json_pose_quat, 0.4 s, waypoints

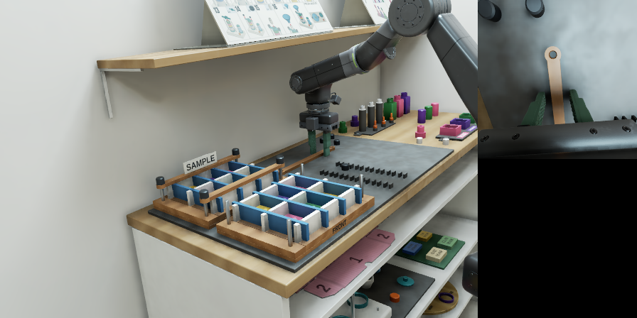R 667 143 23, 0 0 -100, -93 -38 0, 38. Base. Camera -386 845 414, 88 -36 -30, -40 -91 -9
{"arm": {"position": [0.667, 0.143, 0.023], "rotation": [0.000, -0.830, 0.557, -0.002], "gripper": 0.038}, "base": [0.000, 0.000, 0.000]}

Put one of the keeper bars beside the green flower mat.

{"arm": {"position": [0.668, 0.144, 0.022], "gripper": 0.000}}
